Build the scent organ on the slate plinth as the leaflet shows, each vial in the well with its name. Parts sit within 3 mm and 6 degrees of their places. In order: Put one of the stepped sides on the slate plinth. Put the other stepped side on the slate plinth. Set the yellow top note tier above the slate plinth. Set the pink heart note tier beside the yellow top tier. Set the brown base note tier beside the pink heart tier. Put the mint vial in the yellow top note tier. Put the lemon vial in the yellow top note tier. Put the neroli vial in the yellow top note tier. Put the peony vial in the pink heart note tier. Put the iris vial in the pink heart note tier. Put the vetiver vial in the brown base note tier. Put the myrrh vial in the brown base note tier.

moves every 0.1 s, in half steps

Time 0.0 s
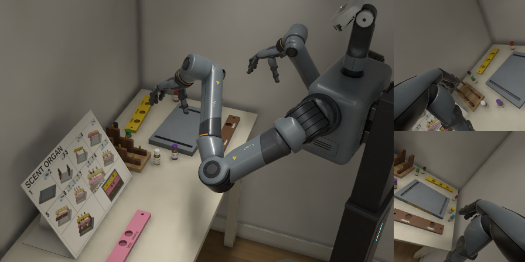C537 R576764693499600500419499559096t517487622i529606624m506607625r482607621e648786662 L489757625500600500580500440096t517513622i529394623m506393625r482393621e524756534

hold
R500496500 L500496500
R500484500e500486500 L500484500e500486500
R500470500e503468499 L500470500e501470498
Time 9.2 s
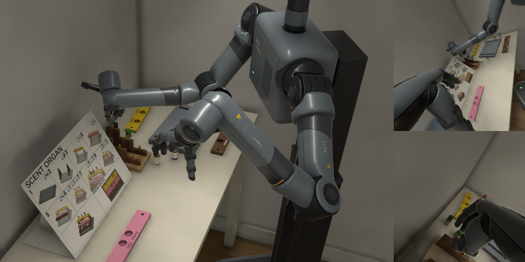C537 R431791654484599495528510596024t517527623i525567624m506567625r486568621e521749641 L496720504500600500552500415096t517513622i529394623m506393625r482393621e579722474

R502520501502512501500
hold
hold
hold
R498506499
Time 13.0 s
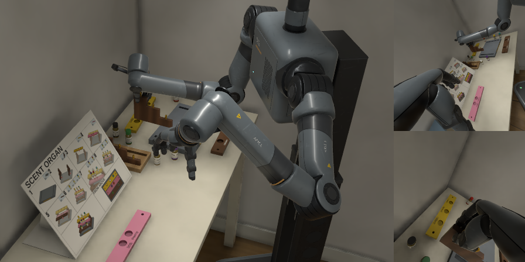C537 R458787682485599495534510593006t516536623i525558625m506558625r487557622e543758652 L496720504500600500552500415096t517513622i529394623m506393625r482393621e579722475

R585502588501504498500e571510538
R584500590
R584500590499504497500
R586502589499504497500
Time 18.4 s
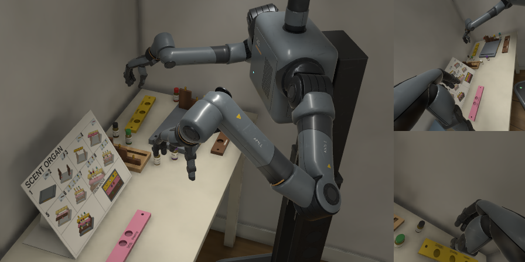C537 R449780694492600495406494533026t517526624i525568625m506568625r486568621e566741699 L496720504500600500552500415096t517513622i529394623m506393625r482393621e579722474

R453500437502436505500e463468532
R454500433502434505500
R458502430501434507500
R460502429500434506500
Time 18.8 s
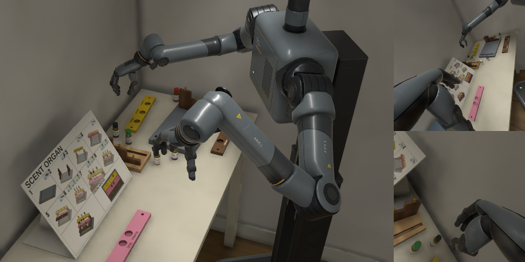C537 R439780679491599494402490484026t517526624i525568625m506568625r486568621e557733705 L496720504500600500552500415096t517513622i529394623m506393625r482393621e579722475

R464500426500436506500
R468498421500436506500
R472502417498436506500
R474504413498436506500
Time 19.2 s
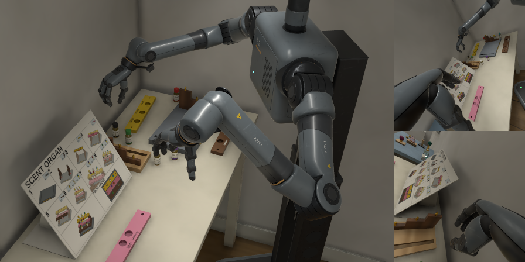C537 R433780661490599490421486440026t517526624i525568625m506568625r486568621e542726707 L497720504500600500552500415096t517513622i529394623m506393625r482393621e579722475

R476512407498434506500
R481524405496436505500
R486540416497442503500
R491550433497452503500
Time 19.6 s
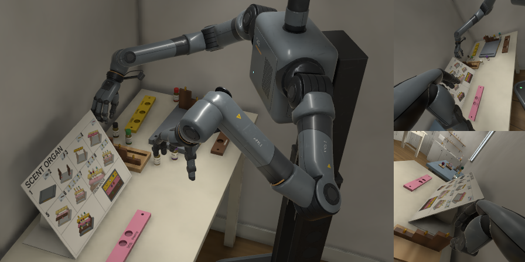C537 R429787642493599484456483412026t517526624i525568625m506568625r486568621e526729698 L496720504500600500552500415096t517513622i529394623m506393625r482393621e579722474

R497546460497466503500
R500536485499480502500
R501518498
R502506501500498500500
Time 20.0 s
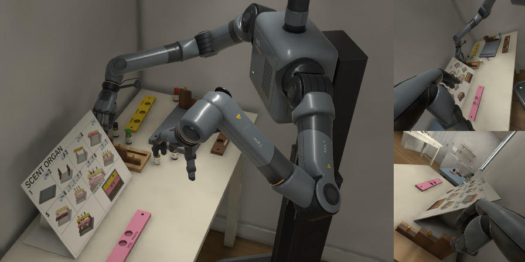C537 R429793638494598483469482407026t517526624i525568625m506568625r486568621e520732690 L496720504500600500552500415096t517513622i529394623m506393625r482393621e579722474

hold
hold
R499512502502500501500
R498526504504500500500
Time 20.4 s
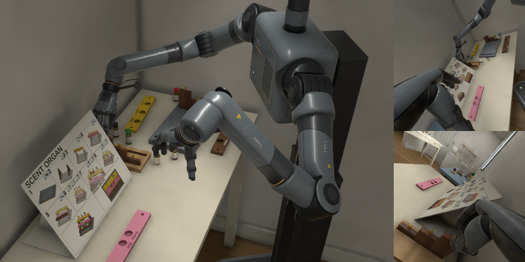C537 R429795639494598483469482407026t517526624i525568625m506568625r486568621e520732690 L496720504500600500552500415096t517513622i529394623m506393625r482393621e579722474

R499542497517500496500
R498552488526500494500
R500548489522500494500
R500536494512500497500
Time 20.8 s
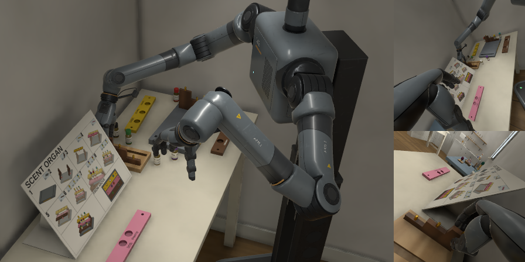C537 R429805637499600498469497405026t517526624i525568625m506568625r486568621e516733685 L496720504500600500552500415096t517513622i529394623m506393625r482393621e579722474

R500518500
hold
hold
hold
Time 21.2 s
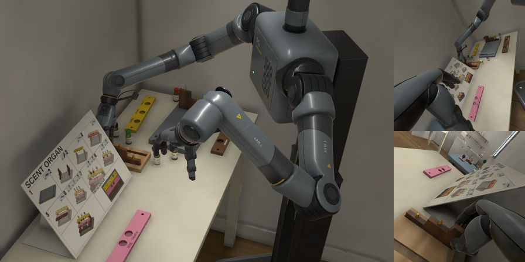C537 R429807638499600499469498405026t517526624i525568625m506568625r486568621e516733684 L497720504500600500552500415096t517513622i529394623m506393625r482393621e579722474

Rt500504500i500496500m500497500r500498500
Rt500507500i499493500m500495500r500496500
Rm500495500
Rt500506500i499493500m500495500r500496500
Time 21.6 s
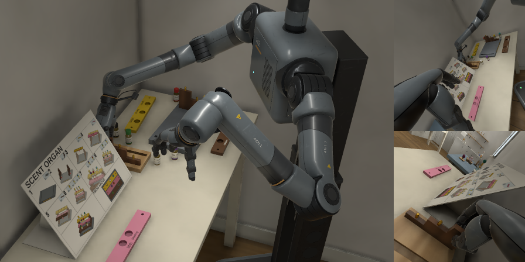C537 R429807637499600499469498405014t517532624i525562625m506563625r486565621e516733684 L496720504500600500552500415096t517513622i529394623m506393625r482393621e579722474

Rt500505500i499493500m500495500r500496500
Rt500505500i499493500m500495500r500496500
Rt500500499i500498499m500494500r500496500
Rm500494499r500496500
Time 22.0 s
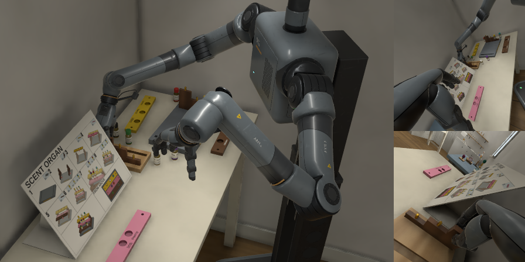C537 R429807637499600499469498405009t517532624i524558626m506558625r486560621e516733684 L497720504500600500552500415096t517513622i529394623m506393625r482393621e579722474

Rt501514496i499490497m500497499r501492500
Rt503526491i499485495m500496497r501491500
R500498500t504535486i498480492m500494496
R500492500t504533486r500494498
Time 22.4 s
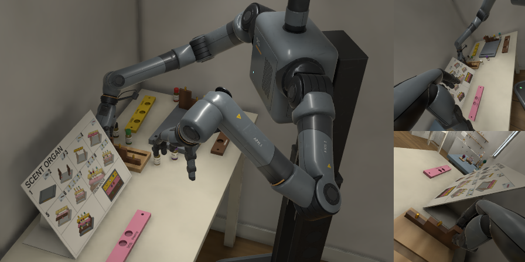C537 R429807637499600499469498405006t516534624i524556625m506557624r487556623e516733684 L496720504500600500552500415096t517513622i529394623m506393625r482393621e579722474

R500478500r501492497
R504452502501502498500
R514428508
R541420526501504498500
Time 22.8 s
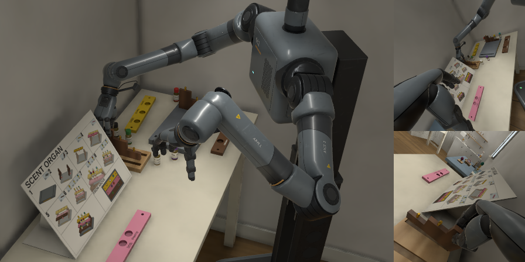C537 R431795639499600499468499405006t516534624i524556625m506557624r487555622e518731689 L496720504500600500552500415096t517513622i529394623m506393625r482393621e579722474

R569428542499504497500
R591454556497504497500
R600476562497504497500
R605492564498506495500
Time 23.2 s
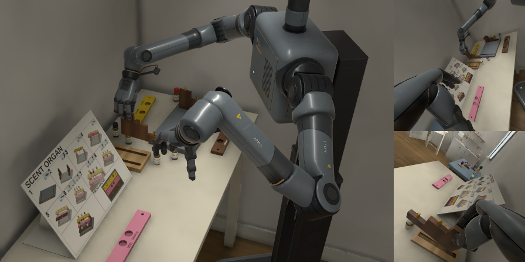C537 R451786651500600499464499407006t516534624i524556625m506557624r487555622e535724706 L497720504500600500552500415096t517513622i529394623m506393625r482393621e579722475

R604500563
R602512562500504496500
R600524562498504495500
R581544549497504497500
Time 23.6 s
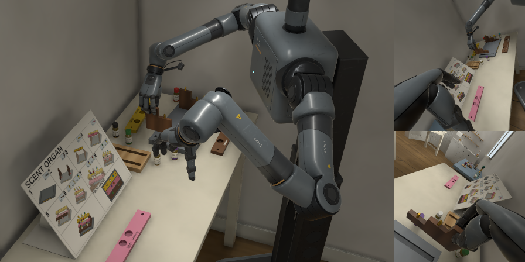C537 R470788663502600498461499408006t516534624i524556625m506557624r487555622e555715716 L496720504500600500552500415096t517513622i529394623m506393625r482393621e579722475

R561558536
R533550520501502498500
R512534507
R502520501501500498500t505531486i498480491m500495498r501493496
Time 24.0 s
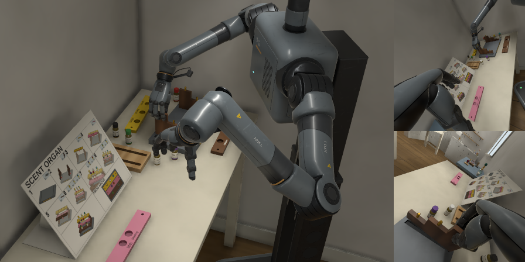C537 R478799668503600498460499408006t517534624i524557625m506557624r487555622e562716716 L496720504500600500552500415096t517513622i529394623m506393625r482393621e579722474

R500508500
hold
hold
Rt503531487i498479491r500495498
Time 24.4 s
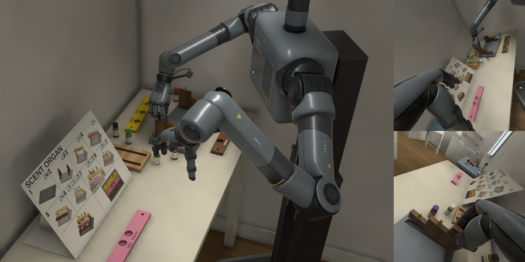C537 R478800668503600498460499408006t517534624i524557626m506556624r487554621e562717715 L497720504500600500552500415096t517513622i529394623m506393625r482393621e579722474

hold
R498500499
R498504499499492497500
R496508498496482494500
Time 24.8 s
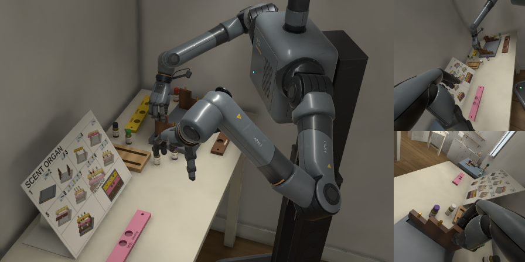C537 R478800668504600498462499407006t517534624i524557626m506557624r487554621e561717715 L496720504500600500552500415096t517513622i529394623m506393625r482393621e579722474

R494510500496484494500
R496510500499492497500
R500510500
R502508501
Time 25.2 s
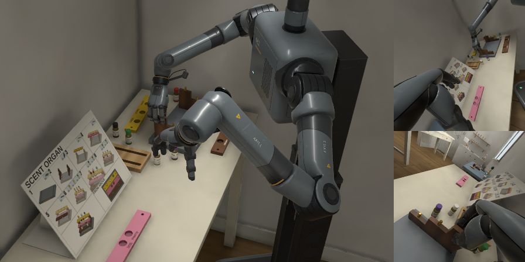C537 R478803668507600497469499405006t517534624i524557626m506557624r487554621e557720714 L496720504500600500552500415096t517513622i529394623m506393625r482393621e579722474

R500506500
R497504501
R495502502
R497504501501500503500
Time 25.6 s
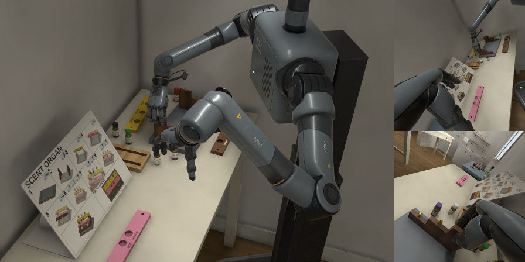C537 R477804668506600497469499405006t517534624i524557626m506557624r487554621e557721713 L496720504500600500552500415096t517513622i529394623m506393625r482393621e579722474

R503506499502500505500i498478490m500496499
R506508496502500505500
R508508497502500505500
R505506498
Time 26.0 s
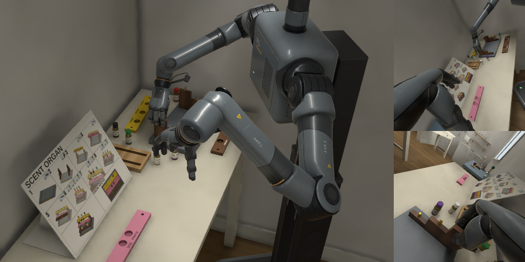C537 R478806668502600498469499405006t517534624i524557626m506557625r487554621e559721713 L497720504500600500552500415096t517513622i529394623m506393625r482393621e579722474

hold
hold
Rt501521493i499485494m500498499r500496498
Rt500505499i500496499m500499500r500499500
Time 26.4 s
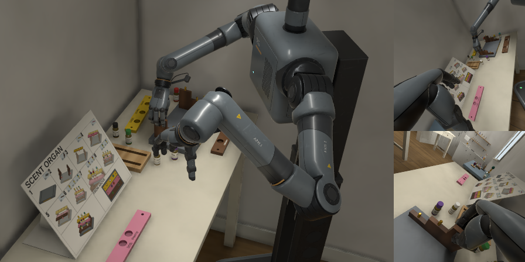C537 R478806668502600498469499405007t517534624i524557626m506557625r487554621e559721713 L496720504500600500552500415096t517513622i529394623m506393625r482393621e579722474

R501500503t500499500i500501500m500501500r500501500
R501498503t500499500i500502500m500502500r500502500
R500492500t500499500i500502500m500503500r500503500
R498480499t500499500i500502500m500503500r500503500
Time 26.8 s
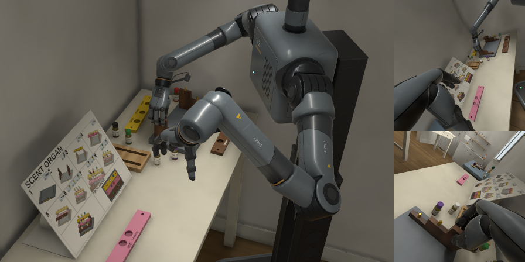C537 R478804668502600498469499405011t517531625i525560626m506559625r487557621e559720714 L496720504500600500552500415096t517513622i529394623m506393625r482393621e579722474

R500456500t500495499i501508499m500506500r499508500
R497436507500506500500t500491499i501511499m500511500r499509499
R479444543500526500500t500487499i501515499m500515500r499513500
R460464579500548500500t500484500i501515500m500516500r499514500e517470511
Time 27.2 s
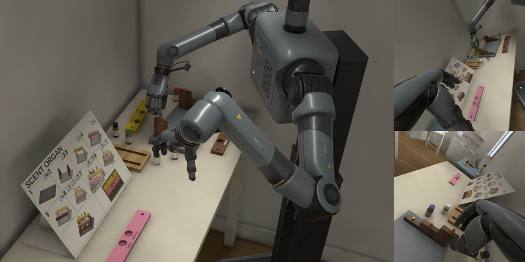C537 R476794672502600498461499408029t517524624i526570625m506569625r486566621e561714717 L497720504500600500552500415096t517513622i529394623m506393625r482393621e579722474

R454488593500560500500t500483500i502516500m500518500r498519500e517480507
R451502595502566501500i501512500r499516500
R456510590502568501500r499511500
R459514582501568503500
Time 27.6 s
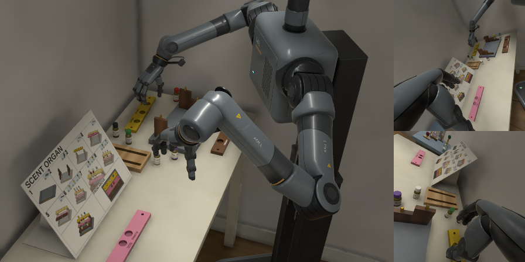C537 R465793694501600497419499442063t517507624i527586625m506587625r484586621e564711717 L496720504500600500552500415096t517513622i529394623m506393625r482393621e579722475

R461522577503566503500
R462532575504566502500
R462546575504568502500
R465560568504566502500
